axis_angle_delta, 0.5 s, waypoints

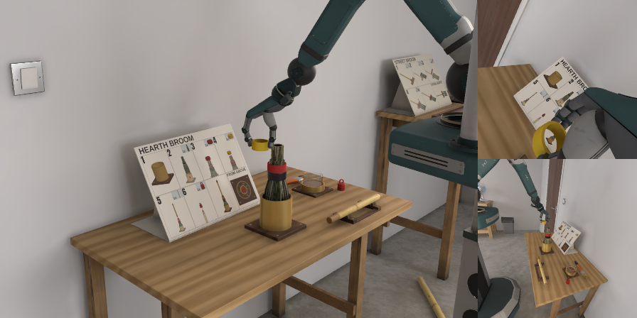R 524 260 306, 0 1 -100, 89 45 0, 43, tips 14 14 125, 21 72 125, 5 72 125. Base. Camera -625 1170 719, 77 -56 -30, -59 -81 0

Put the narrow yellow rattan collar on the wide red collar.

position: 4.0 -9.6 0.4; rotation: -0.04 -0.05 -1.00 10.7; gripper: 2.8; thumb: 0.0 1.5 -0.2; index: -0.1 -0.9 -0.2; middle: 0.0 -0.6 -0.2
